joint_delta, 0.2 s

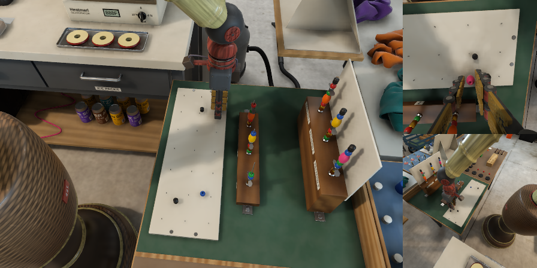R joints -14 29 32 78 0 40 29, 644 153 29, 0 0 -100, 26 97 0, 23. Torso joints 257. Camera 514 -365 665, 9 57 -82, 99 -16 -1

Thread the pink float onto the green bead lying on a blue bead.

R500500500500500500500490
